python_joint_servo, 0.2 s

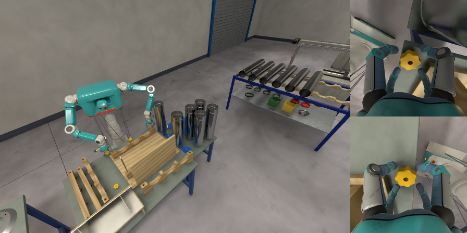R joints 51 24 -69 71 -122 74 85, 462 -133 172, 0 0 -100, -87 49 0, 59, tips 0 -39 123, 33 0 123, 0 33 123, -39 0 123. L joints 51 76 -102 105 -115 40 129, 307 429 173, 0 -1 -100, 25 97 -1, 63, tips 0 40 123, 36 0 123, 0 -37 123, -41 0 123. Torso joints 484. Base. Camera 1700 131 1464, -70 33 -64, 46 89 -4
right.servo_j([0.890, 0.417, -1.208, 1.231, -2.136, 1.297, 1.481])
right.gripper.move(0.059)
right.move_thumb(0.000, -0.039, 0.123)
right.move_index(0.033, 0.000, 0.123)
right.move_middle(0.000, 0.033, 0.123)
right.move_ring(-0.039, 0.000, 0.123)
left.servo_j([0.891, 1.322, -1.775, 1.840, -2.014, 0.695, 2.248])
left.gripper.move(0.063)
left.move_thumb(0.000, 0.040, 0.123)
left.move_index(0.036, 0.000, 0.123)
left.move_middle(0.000, -0.037, 0.123)
left.move_ring(-0.041, 0.000, 0.123)
torso.move(0.484)
base.move(0.000, 0.000, 0.000)

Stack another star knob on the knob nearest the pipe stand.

right.gripper.move(0.065)
right.move_thumb(0.000, -0.040, 0.123)
right.move_index(0.039, 0.000, 0.123)
right.move_middle(0.000, 0.039, 0.123)
right.move_ring(-0.040, 0.000, 0.123)
left.gripper.move(0.081)
left.move_thumb(0.000, 0.047, 0.123)
left.move_index(0.047, 0.000, 0.123)
left.move_middle(0.000, -0.047, 0.123)
left.move_ring(-0.048, 0.000, 0.123)
base.move(0.000, 0.000, 0.001)
